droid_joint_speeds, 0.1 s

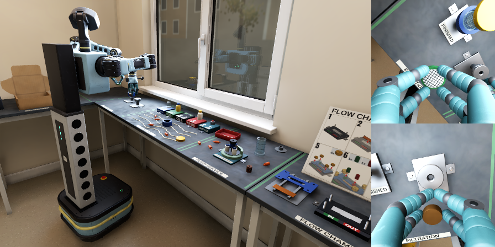R joints 94 3 -100 83 -85 82 9, 435 62 107, 0 -2 -100, -34 -94 2, 0, tips 19 -5 131, 19 8 130, -19 21 131, -19 -23 131. L joints 131 53 -124 124 -71 78 17, 390 194 185, 0 0 -100, 72 -70 0, 10, tips 19 13 130, 19 -13 130, -19 -12 130, -19 13 130. Torso joints 667. Base. Camera -646 -1346 505, 73 59 -35, 64 -77 3

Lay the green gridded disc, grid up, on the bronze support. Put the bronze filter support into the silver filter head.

[0.00, 0.00, 0.00, 0.00, 0.00, 0.00, 0.00, 1.00, 0.000, 0.000, 0.000, 0.000, 0.000, 0.000, 0.000, 0.000, 0.000, 0.000, 0.000, 0.000, 0.00, 0.00, 0.00, 0.00, 0.00, 0.00, 0.00, 1.00, 0.000, 0.000, 0.000, 0.000, 0.000, 0.000, 0.000, 0.000, 0.000, 0.000, 0.000, 0.000, 0.000, 0.000, 0.000, 0.00]
